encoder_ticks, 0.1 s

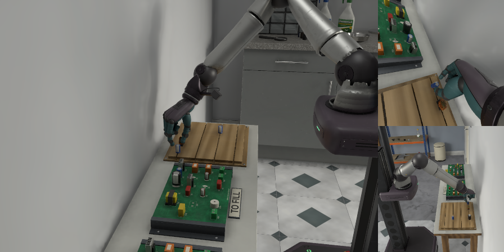R joints 43 57 41 99 7 14 -73, 577 -10 43, 2 2 -100, 73 68 3, 14, tips 15 26 124, 16 67 125, 7 44 74, -10 40 66, -21 39 59. Torso joints 643. Base. Camera 347 1111 586, 15 -91 -39, -99 -17 -1
2543,2692,2516,3178,2126,2208,1223,14,15,26,124,16,67,125,7,44,74,-10,40,66,-21,39,59,643,0,0,2048

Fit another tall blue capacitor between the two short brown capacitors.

2544,2716,2516,3168,2116,2209,1208,7,16,31,124,16,62,125,7,43,74,-10,40,66,-21,39,59,643,0,0,2048
